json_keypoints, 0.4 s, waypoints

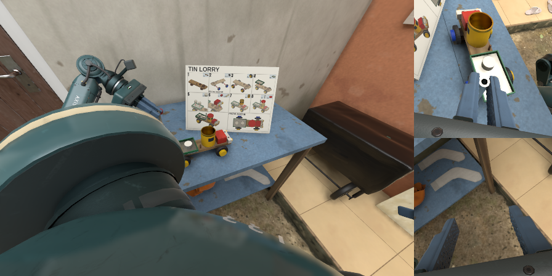R 525 -171 124, 45 46 -77, 71 -71 -1, 62. L 210 488 193, 52 -56 -64, -74 -68 0, 11. Base. Head 50 44. Camera 82 63 464, 46 55 -69, 77 -64 0
{"right": {"points": [471.3, -226.3, 216.4, 496.2, -142.5, 124.5, 554.3, -200.4, 124.0]}, "left": {"points": [147.7, 555.7, 270.1, 198.8, 477.7, 193.1, 221.5, 498.6, 193.1]}, "base": [0.0, 0.0, 0.000], "head": [0.874, 0.767]}

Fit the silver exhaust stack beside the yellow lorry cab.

{"right": {"points": [471.3, -226.3, 216.4, 496.3, -142.5, 124.6, 554.3, -200.5, 124.1]}, "left": {"points": [201.1, 429.5, 284.9, 233.1, 341.8, 208.8, 251.4, 350.9, 208.7]}, "base": [0.1, -0.1, 0.000], "head": [0.872, 0.767]}
